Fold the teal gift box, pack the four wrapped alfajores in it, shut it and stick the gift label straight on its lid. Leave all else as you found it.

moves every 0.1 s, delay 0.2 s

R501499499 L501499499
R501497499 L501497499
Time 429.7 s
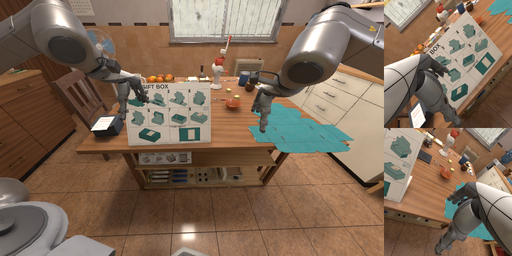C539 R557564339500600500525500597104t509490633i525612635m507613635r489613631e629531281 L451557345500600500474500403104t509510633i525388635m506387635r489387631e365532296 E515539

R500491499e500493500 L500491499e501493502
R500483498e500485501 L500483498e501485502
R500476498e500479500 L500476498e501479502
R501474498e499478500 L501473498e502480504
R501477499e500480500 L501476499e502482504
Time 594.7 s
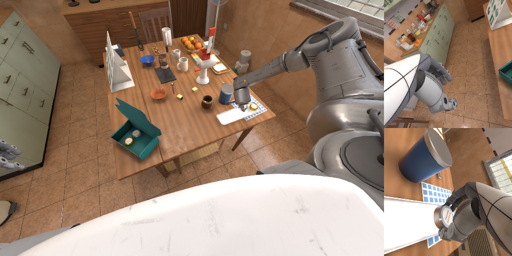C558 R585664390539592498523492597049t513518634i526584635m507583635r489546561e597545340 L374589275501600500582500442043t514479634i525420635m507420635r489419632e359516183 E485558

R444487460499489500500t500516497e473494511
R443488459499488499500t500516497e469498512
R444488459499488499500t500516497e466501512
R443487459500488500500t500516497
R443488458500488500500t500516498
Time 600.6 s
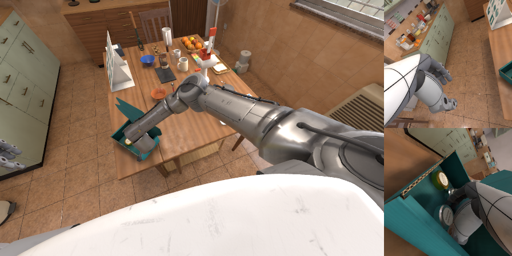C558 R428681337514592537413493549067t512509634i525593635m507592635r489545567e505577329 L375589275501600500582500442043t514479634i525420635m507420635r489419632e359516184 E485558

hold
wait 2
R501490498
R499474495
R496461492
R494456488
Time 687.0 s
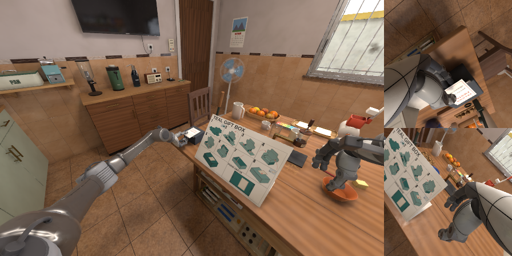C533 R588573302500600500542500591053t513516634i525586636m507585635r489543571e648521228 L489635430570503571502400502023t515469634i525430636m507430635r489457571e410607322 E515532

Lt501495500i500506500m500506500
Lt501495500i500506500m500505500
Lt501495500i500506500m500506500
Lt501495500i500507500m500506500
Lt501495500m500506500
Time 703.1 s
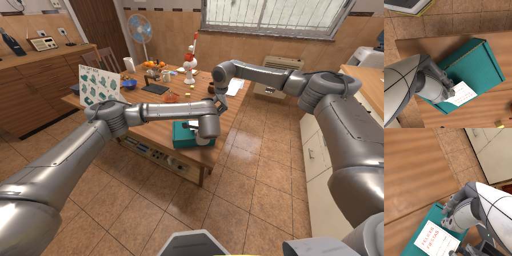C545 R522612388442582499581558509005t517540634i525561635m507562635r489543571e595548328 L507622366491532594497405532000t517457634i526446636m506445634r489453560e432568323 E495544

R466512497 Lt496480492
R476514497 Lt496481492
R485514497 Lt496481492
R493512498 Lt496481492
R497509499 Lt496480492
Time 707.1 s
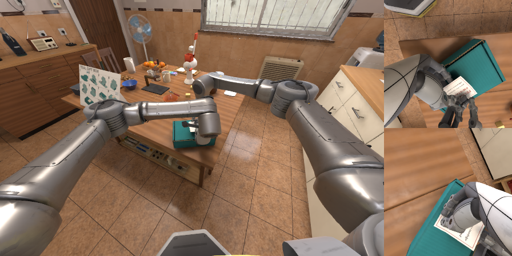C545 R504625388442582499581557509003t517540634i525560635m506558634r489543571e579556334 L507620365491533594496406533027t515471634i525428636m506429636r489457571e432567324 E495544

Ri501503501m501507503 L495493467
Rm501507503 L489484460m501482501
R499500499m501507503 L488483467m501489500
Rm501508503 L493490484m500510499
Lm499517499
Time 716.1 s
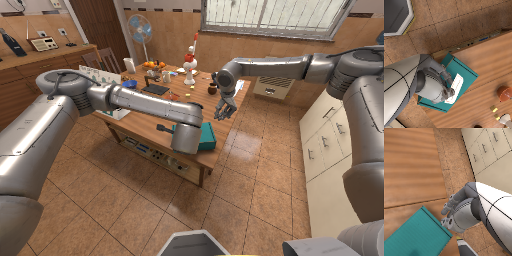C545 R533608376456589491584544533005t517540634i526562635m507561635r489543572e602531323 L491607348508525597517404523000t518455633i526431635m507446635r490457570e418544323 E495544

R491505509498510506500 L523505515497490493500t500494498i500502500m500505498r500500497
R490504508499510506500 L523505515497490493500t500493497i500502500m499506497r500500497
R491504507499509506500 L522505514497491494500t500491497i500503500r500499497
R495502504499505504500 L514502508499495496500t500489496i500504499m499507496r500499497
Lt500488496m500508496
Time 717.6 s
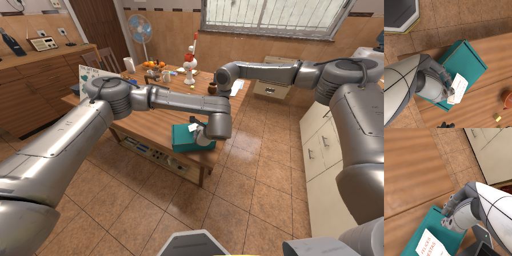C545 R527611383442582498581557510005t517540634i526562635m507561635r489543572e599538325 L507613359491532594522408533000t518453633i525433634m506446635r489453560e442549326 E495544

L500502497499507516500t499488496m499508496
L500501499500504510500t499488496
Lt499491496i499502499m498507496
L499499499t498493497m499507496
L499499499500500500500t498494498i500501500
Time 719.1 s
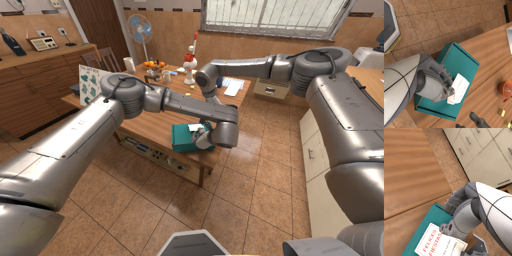C545 R519612382463593499592537511032t515527634i526575635m507575635r489543572e582534331 L508616358496532595552420529000t518453633i525434634m506446635r489453560e451548325 E495544

R482503497501499487500 L499504497t497493497
R481502497501500488500 L500504496500501499500t497493497
R482503497501500488500 L500504496t497493497m500507496
R482503497501500488500 L500504496500500500500t497493497
R484505497501500489500 L500504497t497493497
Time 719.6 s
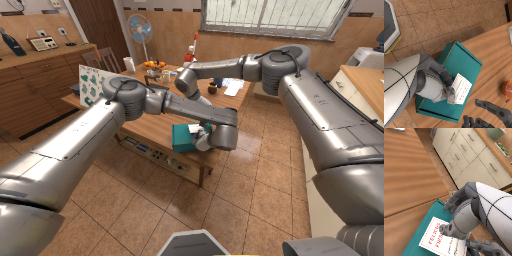C545 R511614382486599499598514512034t514526634i526576635m507576635r489543572e562534334 L509619358497532595552420529000t518453633i526434634m506446635r489453560e452550325 E495544

R487509496501500492500 L499503497t497493498
R491514496501499495500 L499502498t497493498
R494517497500499497500 Lt497493497
R497516498500500499500 Lt497493497
R499514498 L500499499t497493497
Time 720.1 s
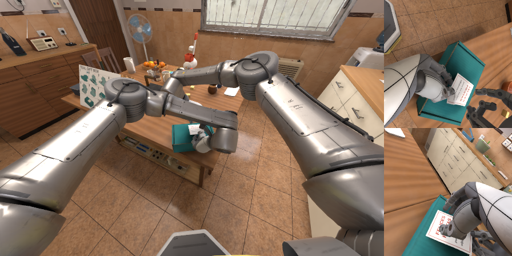C545 R505620380503600501599497513034t514526634i526576635m507576635r489543572e546538335 L509621357497532595552420529000t518454634i526434634m508446635r489453560e453551325 E495544

R500511499 Lt497493497
R500510499 Lt497493497
R499509499 Lt497493498
R499509499 Lt497493498
R500509499 Lt497492497
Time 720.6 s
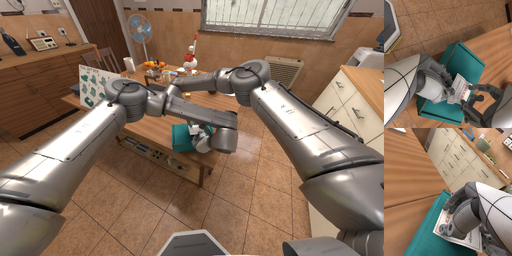C545 R504627380503600500599497512034t515526634i526576635m507576635r489543572e543543335 L509621357496532595552420529000t518454633i526433634m508446635r489453560e453551325 E495544

Rt499497501 Lt497490496i500503499m498508495
Lt497489495i499504499m498509495
Rt499496501 Lt497491496i499503499
Lt496494498i500502500m500506497
Rt499495501 Lt496494498
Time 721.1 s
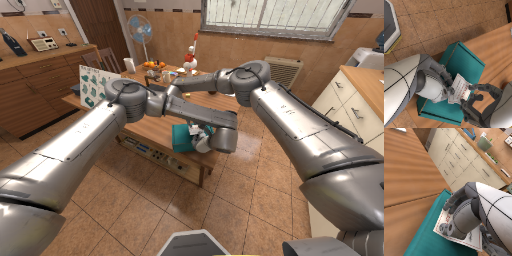C545 R503627381502600501599498512032t515528633i526576635m507576635r489543572e543544335 L509621357496532595552420529000t518453633i525433634m506447635r489453560e452551326 E495544

Rt499495502 Lt496493498
Rt499495502 Lt496493497i499503499m499506497
Rt499500501i499499500m500499500r500500499 Lt498496499i500501500m499503499
Rt500498500i500501500m500500501 L500499500t500501500i501500500m500501500
Rt499497500i500501500 Li500499500m500499500
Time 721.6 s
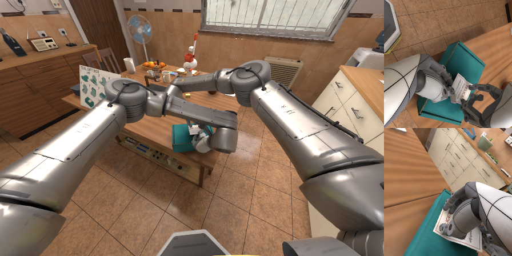C545 R504627381502600501599498512032t515527634i526575635m507576635r489543572e543544336 L509621357497532595552420529000t518453633i525433635m507447635r489453560e452551326 E495544

Rt499496501 Lt500501500
Rr500500501 Lt500501500i500499500m500498500
R501508499t499496502m500501500 Lt500502500i500498500
Rt499495502 Lt499506500i500495500m501494500
Lt498510500i500494500m500488499r500502505
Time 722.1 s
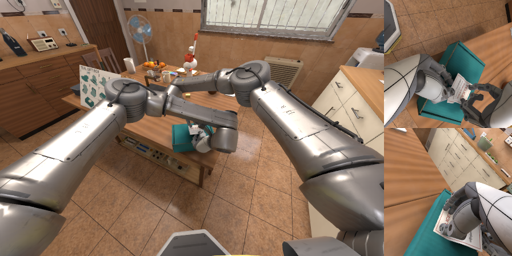C545 R503627381502600501599498512032t515528633i525576635m507575636r489543571e543544336 L509621357497532595552420529000t518455633i526431635m507446635r489453560e453551326 E495544

Rt499494501 Lt499508501i500496501m500484500r501503507
Rt499494501 Lt499505501i500499500m500487500r501503507
Li500501500m499492501r500501505
L500500500i500502500m499500501r500500504
Rt499494502 Lm500501501r500500503
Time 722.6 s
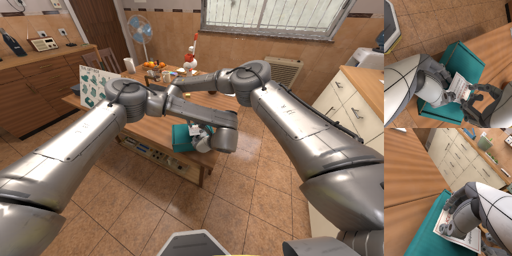C545 R504627381502600501599498512033t515527634i526576635m507576635r489543572e543544336 L509621357496532595552420529021t516465634i526426636m507430634r489456567e453551326 E495544

Rt499493502 L501500500m500502501
L501500500m500502501
L501500499m500502500
Rt499492501 L501500496
L501499493
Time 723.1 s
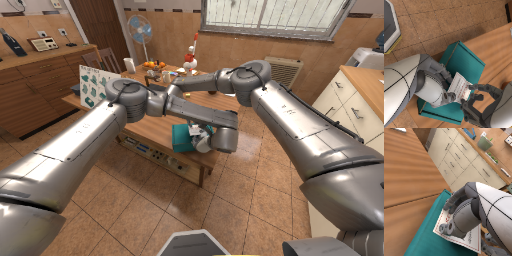C545 R504627381501600501599498512033t515527635i526576635m507576635r489543572e544544336 L509621357496532595552420529020t516465634i526426636m507432636r489456571e453551326 E495544

Rt499491501 L501498490i499502499m500501500
L501497486i499504499
L502497483i499506498
L502497481
L501498488i500501500
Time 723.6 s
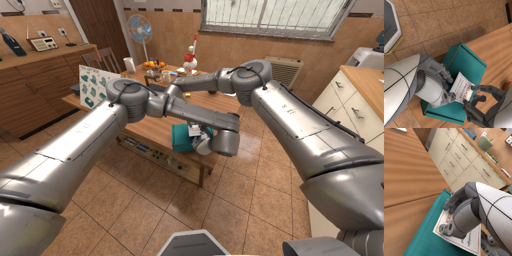C545 R504627381501600501599499513034t514526634i526576635m507576635r489543572e544543335 L510621353497532595552420529019t516465634i525427636m507433635r489456571e453551325 E495544

L500499495
Li500501501
Rt499492500 Li500502500
Li500503500
Li500503500
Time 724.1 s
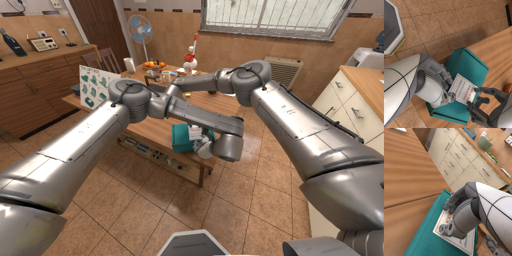C545 R504627381501600501599498512034t514526634i526576635m507576635r489543572e544544336 L510620349497532595552420529018t516465634i525429635m507433635r489456571e455551325 E495544

Li500503500
Rt499493502 L499501501
hold
Ri500500501
hold
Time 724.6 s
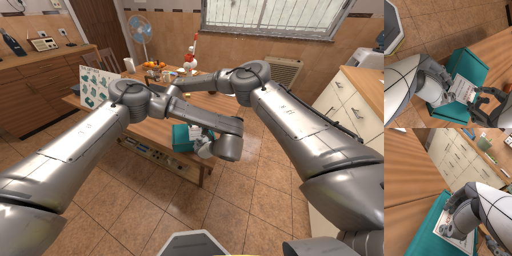C545 R504627381502600501599498512035t514525634i526576635m507576635r489543572e543544336 L510620349496532595552420529016t516465634i525433635m507433635r489456571e455552325 E495544

hold
L480490490504510494500
Ri500501500 L459482481508519488500
R498508498 L448480480508520488500
R498507498 L449483486506517491500e430474493
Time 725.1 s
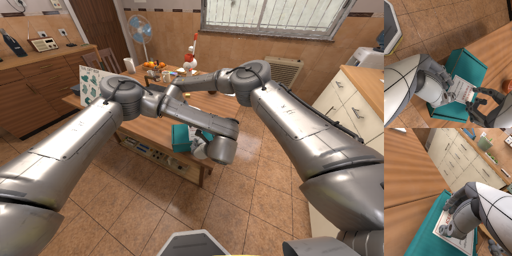C545 R503627381502600501599498512035t514524634i525574636m507576635r489543572e542544335 L505618346508528596550416521016t516465634i525433635m507433635r489456571e449550326 E495544

R500505499 L450486494504512496500e435474488
R500503499 L451489500502507500500e440477484
R500501499 L450491503500504502500e442480479
R499499499 L450492504499503503500e444478475
R499497499 L450491505500504504500e445477470
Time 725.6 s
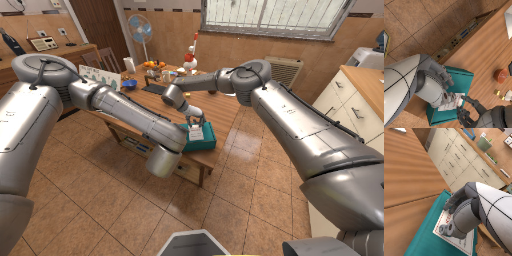C545 R504626381502600501599498512035t514525634i525576636m507576635r489543572e544543335 L479609342534518592543410502016t516465634i525433635m507433635r489456571e414536321 E495544

R499496498 L450491505500504504500e445479464
R500494498t501503500 L450492504500503503500e447481459
R501493497t501506499 L453492504499503503500e454481457
R502495491t501506499 L463493504499502503500e465485464
R503498484 L474495502500502502500e476491473
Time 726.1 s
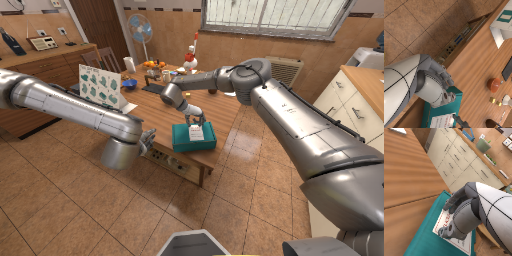C545 R504624380503600501599497512040t513520635i525576636m507576635r489543572e544542335 L453605344539520590548412499016t516465634i525433635m507433635r489456571e385524303 E495544

R503500479 L488498501
R503503478t500501500 L497499500
R502508484
R502511493
R501508498
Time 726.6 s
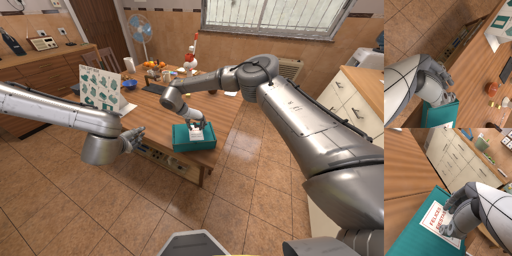C545 R505625372503600501599497513035t514525634i525576636m507576635r489543572e547540335 L443604345541522589550413498016t516465634i525433635m507433635r489456571e373520291 E495544

R501502498
R502497497
R502491494
R503489486
R503494478
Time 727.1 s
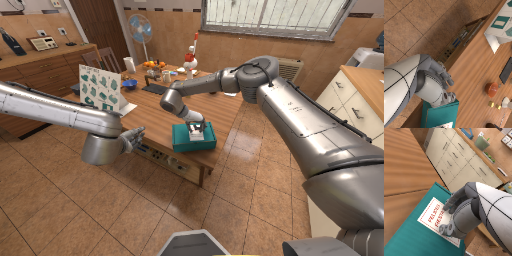C545 R505626370503600501599497512035t514526634i525576636m507576635r489543572e548541335 L443604345540522589550413498016t516465634i525433635m507433635r489456571e373520291 E495544

R503500479
R502504484
R502509491
R501511496
R501508498
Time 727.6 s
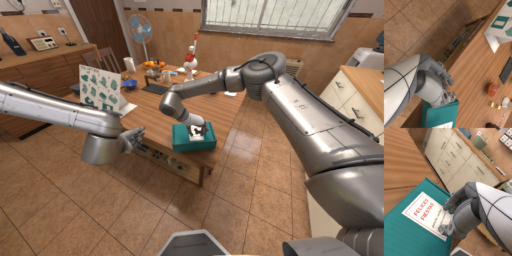C545 R506625362503600501599497513035t514525634i525576636m507576635r489543572e551539335 L443604346540522589550413498016t516465634i525433635m507433635r489456571e373520291 E495544

R502502499500499500500
R505494499500498500500
R510484499499496500500t500499500
R522475497498490502500
R536471495498483505500
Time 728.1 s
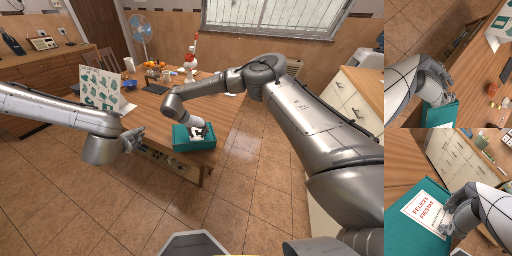C545 R507625361503600501599497515035t514526634i525576636m507576635r489543572e552539335 L443604345540522589550413498016t516465634i525433635m507433635r489456571e374520291 E495544

R544470495497479506500
R547470495496478506500e563467482
R546470495496478506500e562472477
R546470496497478506500
R546470496497479506500
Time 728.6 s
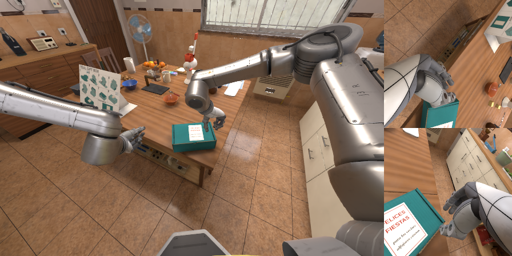C545 R524612359495600496590506543035t514525634i525576636m507576635r489543572e578523330 L443604345541522589550413498016t516465634i525433635m507433635r489456571e373520291 E495544

R543472495497480505500
R526482496498487503500
R509494498
hold
hold
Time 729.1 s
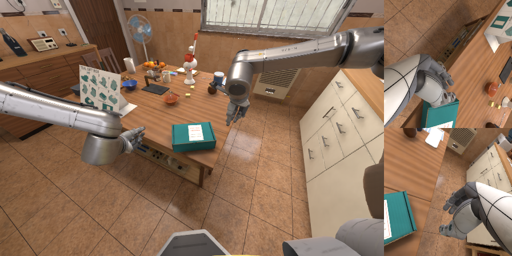C545 R545598357488599488567517572035t514525634i525576636m507576635r489543572e608515314 L443604346541522589550414498016t516465634i525433635m507433635r489456571e372520291 E495544

R500499499
hold
L502498498
R501499499 L502498498
L501499498
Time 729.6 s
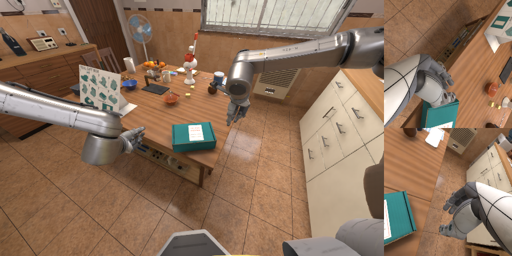C545 R545598357488599488568517572035t514525634i525576636m507576635r489543572e609515313 L443604346540522589550414498016t516465634i525433635m507433635r489456571e373520291 E495544

hold
hold
R504495497 L497494498t500501500i500499500m500499500
R508491495t499496500i500504500m500504500 L494489498t499504500i500496500m500496500
R509489494t499493500i500507500m500507500 L492487498t499507500i500493500m500492500
R509489494t498490500i500510500m500510500 L492488498t498510500i500490500m500490500
